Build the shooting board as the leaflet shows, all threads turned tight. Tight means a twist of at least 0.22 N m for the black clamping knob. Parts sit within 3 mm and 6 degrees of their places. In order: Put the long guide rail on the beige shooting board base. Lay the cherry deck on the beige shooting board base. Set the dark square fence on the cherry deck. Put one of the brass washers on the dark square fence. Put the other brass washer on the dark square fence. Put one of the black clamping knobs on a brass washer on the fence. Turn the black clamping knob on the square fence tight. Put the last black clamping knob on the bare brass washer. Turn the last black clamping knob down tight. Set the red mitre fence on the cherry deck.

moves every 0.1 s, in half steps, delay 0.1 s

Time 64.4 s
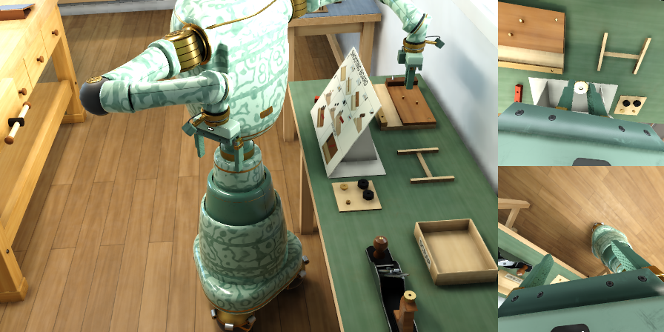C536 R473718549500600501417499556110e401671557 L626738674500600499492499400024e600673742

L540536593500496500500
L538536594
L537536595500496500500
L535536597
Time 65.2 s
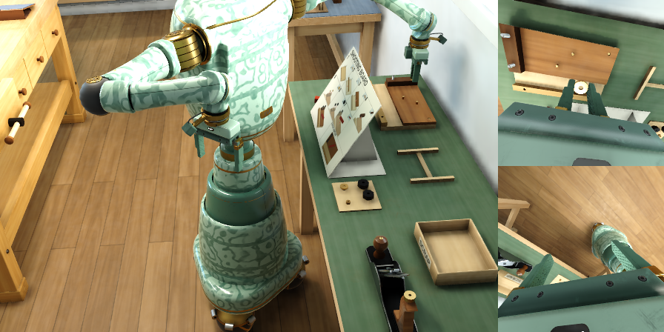C536 R473718549500600501417499556110e401671557 L641753714500600500497500400024e590676759

L527536599
L525536597501496498500
L523536598
L520536598
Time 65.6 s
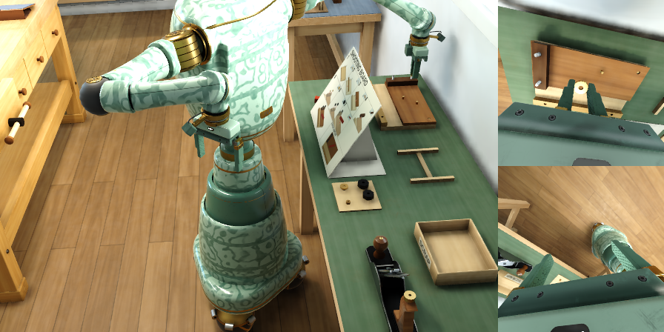C536 R473718549500600501417499556110e401671557 L647761736500600500500500400024e587676762

L520534594
L517530585501498498500
L512520564
L507512539
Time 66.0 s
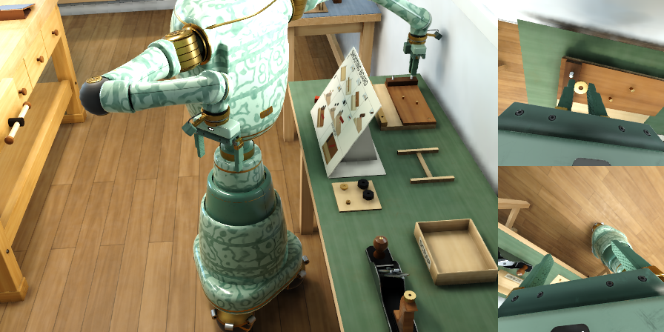C536 R473718549500600501417499556110e401671557 L652769756500600500501500400024e588679760

L504506519500500500500
L502502508
hold
L499500502
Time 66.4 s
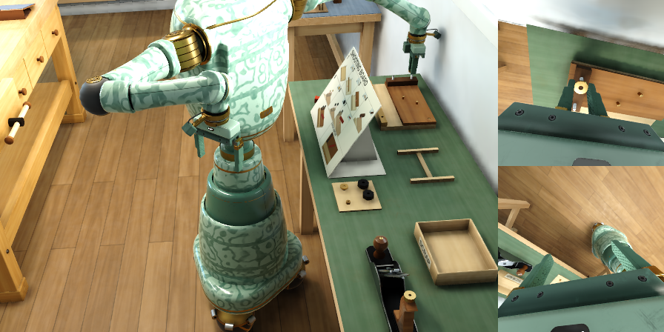C536 R473718549500600501417499556110e401671557 L653770759500600500501500400024e589680759

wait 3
L501500498
L505504496
L504506498
L501508498
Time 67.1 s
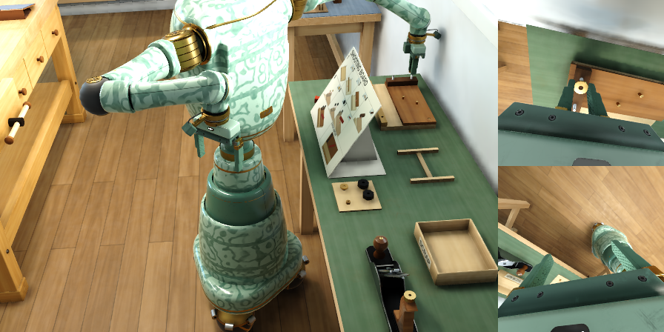C536 R473718549500600501417499556110e401671557 L653771759500600500501500400024e590680758

L499508502
L499510502
L500510500
L501510498
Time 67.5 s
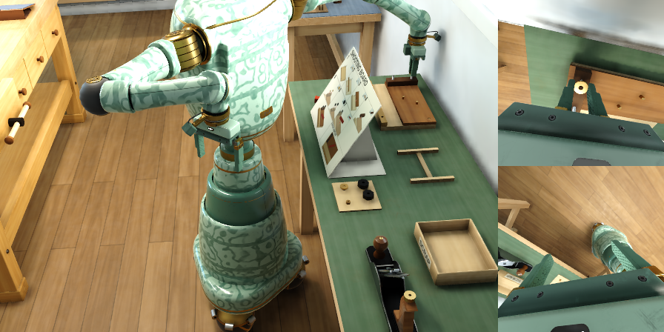C536 R473718549500600501417499556110e401671557 L653773759500600500501500400024e590681757

L500510500
L499510502
L500510500
L500510500
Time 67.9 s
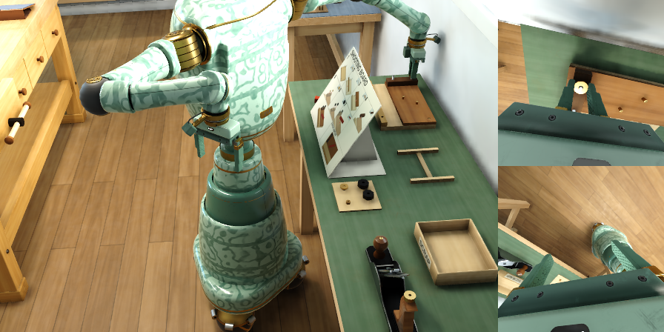C536 R473718549500600501417499556110e401671557 L653776759500600500501500400024e591683755

L500510500
L500508500
L498506499
hold
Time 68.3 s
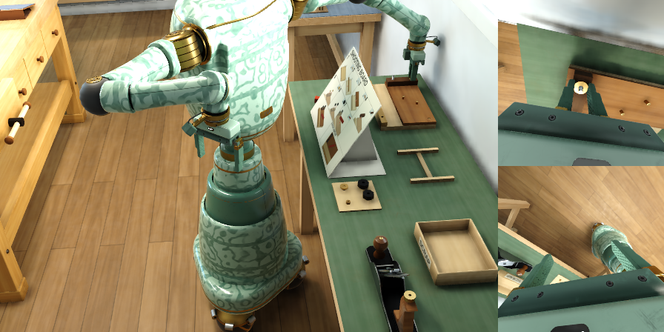C536 R473718549500600501417499556110e401671557 L653778759500600500501500400024e592684755

hold
L500502500
L500500500
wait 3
L500500500500500500517
hold
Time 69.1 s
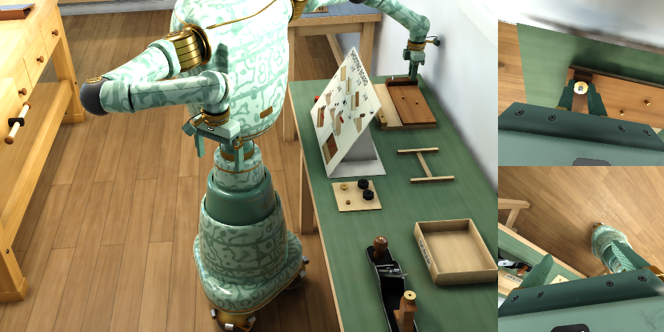C536 R473718549500600501417499556110e401671557 L653777759500600500501500400029e592684755

hold
hold
hold
L499494502
L497486501
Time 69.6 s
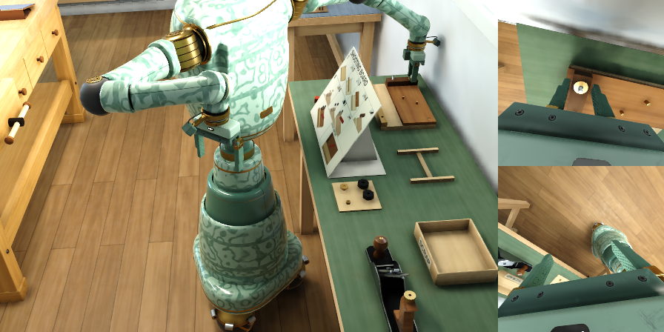C536 R473718549500600501417499556110e401671557 L653778759500600500501500400041e592684755

L492474497
L482466490
L464468482
L445474474500500500506
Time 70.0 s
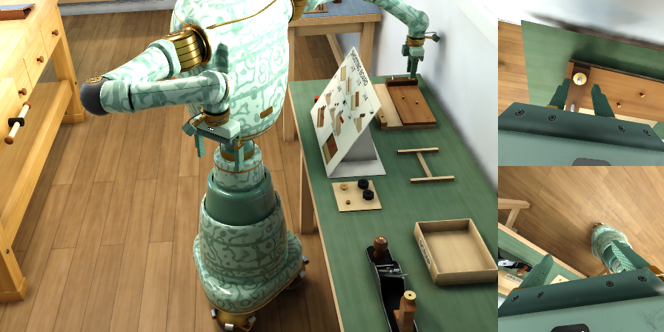C536 R473718549500600501417499556110e401671557 L649771757500600500501500400041e587678762

L446482473
L459490479
L475496487
hold
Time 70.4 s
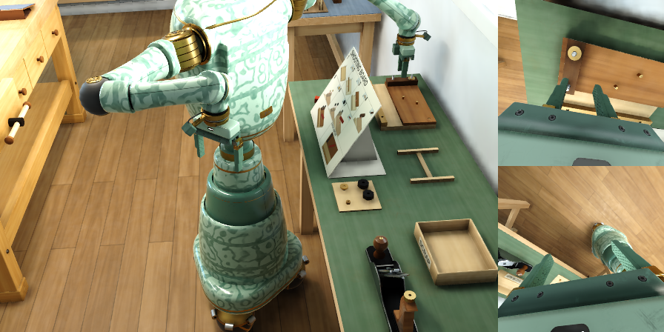C536 R473718549500600501417499556110e401671557 L640768752501600500501500400047e580674768

hold
hold
hold
B499498500
B495492498
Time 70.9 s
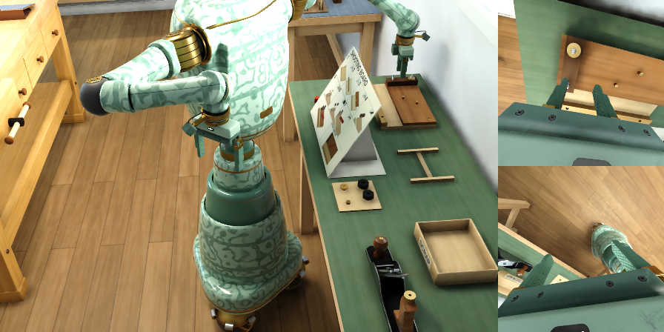C536 R473718549500600501417499556110e401671557 L640768752500600500501500400047e580674768

B490482496
B486474495
B484472495
B485474495
